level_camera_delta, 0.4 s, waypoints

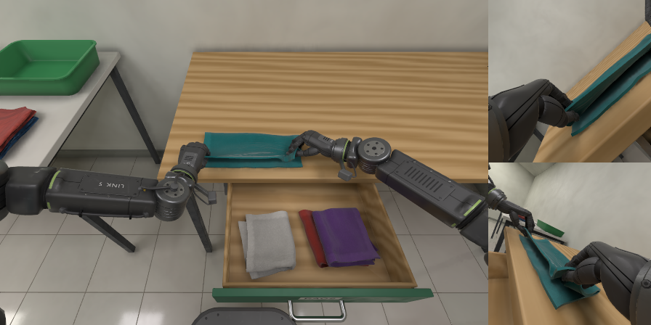R 136 490 414, -60 78 16, -56 -55 62, 0, tips 12 37 105, 19 44 106, 3 42 108, -11 38 102, -22 39 91. L -108 491 403, 10 79 61, -13 62 -78, 0, tips 13 -32 105, 18 -45 106, 5 -41 105, -10 -38 102, -24 -40 92. Base. Head 0 52. Camera 1319, 0 79 61, 100 0 0

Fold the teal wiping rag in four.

R501500500501500500500t507539475i496477488m502485491r500501500l499501501 L500501497500500500500t505461475i497526486m500511493r500499500l500499500 B500500500 E500500
